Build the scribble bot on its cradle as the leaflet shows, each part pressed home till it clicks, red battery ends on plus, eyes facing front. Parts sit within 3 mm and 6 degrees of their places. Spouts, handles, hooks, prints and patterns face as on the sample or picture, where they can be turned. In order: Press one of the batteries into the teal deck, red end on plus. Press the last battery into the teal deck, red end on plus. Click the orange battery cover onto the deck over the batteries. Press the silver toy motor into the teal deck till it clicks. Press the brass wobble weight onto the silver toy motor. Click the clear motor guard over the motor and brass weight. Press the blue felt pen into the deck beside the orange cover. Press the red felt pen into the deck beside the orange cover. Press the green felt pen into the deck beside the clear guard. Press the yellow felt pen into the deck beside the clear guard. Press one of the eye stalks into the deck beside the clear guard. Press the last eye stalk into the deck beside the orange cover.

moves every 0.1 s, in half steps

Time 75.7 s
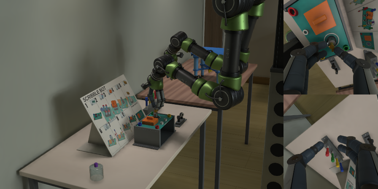C518 R533657790500600500557500418030t500476646i512523646m488523647e613628732 L509666695500600500442500582014t500516645i512484646m488485646e581630624

L501498497m500499500
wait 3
L502500499t500497500i500504500m500504500
L502502499t500496500i500505500m500505500
Lt500496500i500505500m500505500
Lt500496500i500505500m500505500
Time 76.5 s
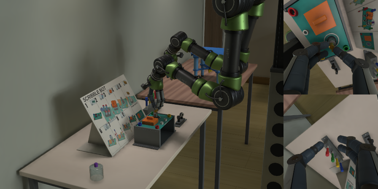C518 R533657790500600500557500418030t500476646i512523646m488523647e613628732 L509666695500600500442500582008t500513645i512488647m488488647e581630624

L502502499t500496500i500505500m500505500
L502504499t500496500i500505500m500505500
L502510499t500496500i500505500m500505500
L502516499t500496500
L502520499t500498499i500502499m500502499
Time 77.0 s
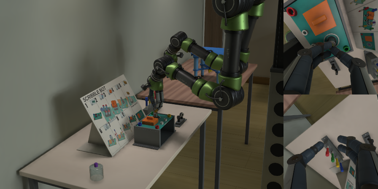C518 R533657790500600500557500418030t500476646i512523646m488523647e613628732 L509667695500600500442500582000t500507645i512495647m488495647e581630623

L503524496t500496498i500504498m500504498
Lt500494497i500506497m500506497
Lt500494497i500506497m500506497
L505520493t500494498
hold
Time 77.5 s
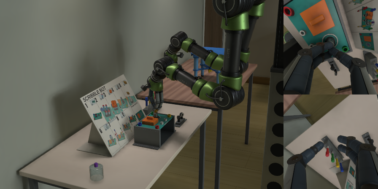C518 R534657790500600500557500418030t500476646i512523646m488523647e613628732 L508668696499600501443499582000t500505642i512496646m488497645e581630623

hold
L505520493
L505522493
L505526493
L507526492
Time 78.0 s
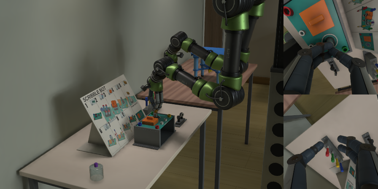C518 R534657790500600500557500418030t500476646i512523646m488523647e613628732 L508668696499600501443499582000t500504642i512496646m488497645e581630623

hold
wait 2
L507516492
L505504488i500506498
L499486478496504497500t500501500i500500499m500499499
L486470459497506499500t500511502i500490501m500489501
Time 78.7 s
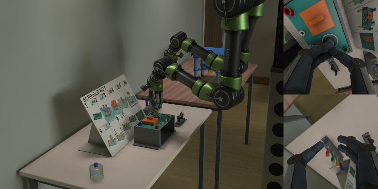C518 R533657790500600500557500418030t500476646i512523646m488523647e613628733 L508668695500600500443500582000t500505643i512497645m488497645e581630623

L464464431499508498500t500516503i500486501m500482502
L441468400500510500500t500516502i500484501m500483502
L429482382500510500500t500509501m500489501
L422492374500510500500
L421500372498508501500m500498500
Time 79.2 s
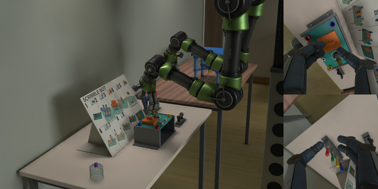C518 R533657790500600500557500418030t500476646i512523646m488523647e613628732 L498663677501600500448500585026t500523645i512479646m488479647e581630623

L421504372498508501500
L423508371498508501500
L420510370500508500500
L420514370500508500500
L420514370
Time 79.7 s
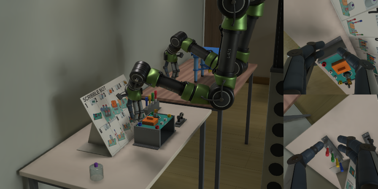C518 R533657790500600500557500418030t500476646i512523646m488523647e613628732 L482665653501600500453500588027t500523645i512479646m488478647e573630624

L421516372498506501500
L423518371498506501500
L423520371498508501500
L423520371498508501500
L424522373498508501500
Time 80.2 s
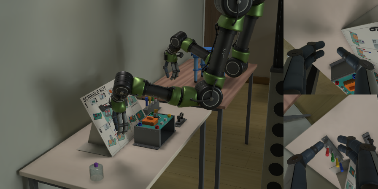C518 R533657790500600500557500418030t500476646i512523646m488523647e613628732 L467669628501600500457500590027t500523645i512479646m488478647e559627621

L424524373498508501500
L423528376501508502500
L425532379501508502500
L434534390500508500500
L445536407498510501500
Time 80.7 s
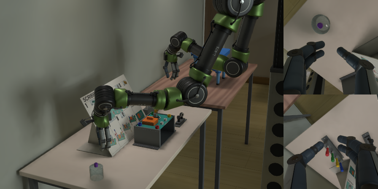C518 R533657790500600500557500418030t500476646i512523646m488523647e613628732 L452675604501600501462500592027t500523645i512479646m488478647e541620611

L463532434
L479526459498506501500
L491516480
L498508492
hold
